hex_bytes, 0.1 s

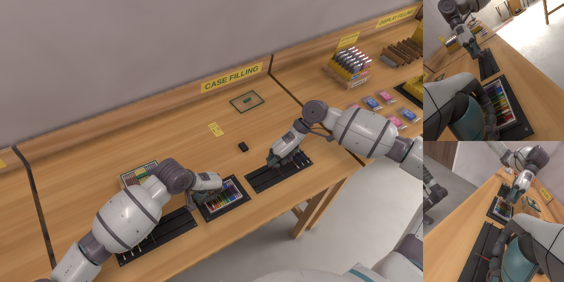R 294 988 667, 1 100 -2, -90 -1 -44, 0, tips 24 45 133, 27 72 135, 9 54 92. L 23 993 518, 1 100 -2, -82 -1 -57, 0, tips 24 -51 133, 28 -66 135, 9 -55 83. Base. Camera 1025, 3 79 62, 100 -3 0

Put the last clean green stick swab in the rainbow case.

7F771F80B800800800FFF80080080080080080080080080080C73980A800800800FFF800800800800800800800800800800800800
